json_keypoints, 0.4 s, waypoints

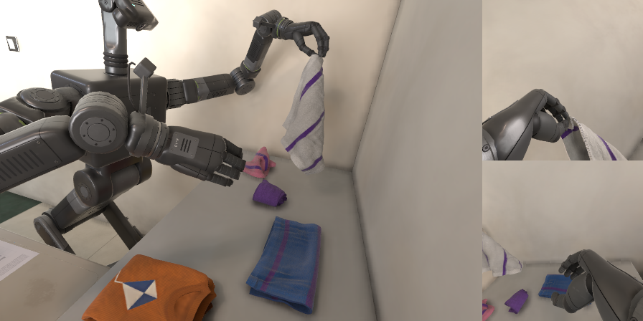R 487 -154 1101, -2 82 -57, 99 9 9, 40, tips 15 19 124, 21 74 126, 4 74 126, -13 74 122, -28 76 109. L 537 298 1303, 62 -17 -77, -74 20 -64, 0, tips 15 -43 122, 21 -59 125, 4 -59 126, -13 -53 122, -27 -54 109. Base. Camera 715 -563 1304, -38 83 -40, 89 45 9
{"right": {"points": [490.2, -252.3, 1169.7, 457.7, -156.3, 1098.8, 517.2, -151.1, 1103.9], "thumb": [15.0, 19.3, 124.4], "index": [21.3, 74.2, 125.6], "middle": [3.7, 74.3, 125.5], "ring": [-12.6, 74.5, 122.1], "little": [-27.9, 76.4, 109.4]}, "left": {"points": [462.5, 318.2, 1394.9, 529.0, 300.0, 1296.2, 544.2, 295.8, 1309.3], "thumb": [14.6, -43.4, 122.0], "index": [21.2, -58.6, 125.1], "middle": [3.8, -59.1, 126.2], "ring": [-12.6, -52.8, 121.9], "little": [-27.5, -54.3, 109.1]}, "base": [0.0, 0.0, 0.000]}

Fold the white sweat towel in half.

{"right": {"points": [490.1, -252.4, 1169.7, 457.6, -156.4, 1098.8, 517.2, -151.2, 1104.0], "thumb": [14.6, 19.9, 124.4], "index": [21.3, 73.8, 125.6], "middle": [3.8, 73.5, 125.5], "ring": [-12.6, 74.6, 122.1], "little": [-27.8, 75.8, 109.4]}, "left": {"points": [462.3, 318.1, 1395.0, 529.1, 299.9, 1296.5, 543.9, 295.8, 1309.3], "thumb": [17.1, -58.9, 115.2], "index": [20.4, -47.2, 120.9], "middle": [4.3, -50.9, 122.6], "ring": [-12.6, -52.7, 121.9], "little": [-27.5, -54.2, 109.1]}, "base": [-0.2, 0.0, 0.000]}
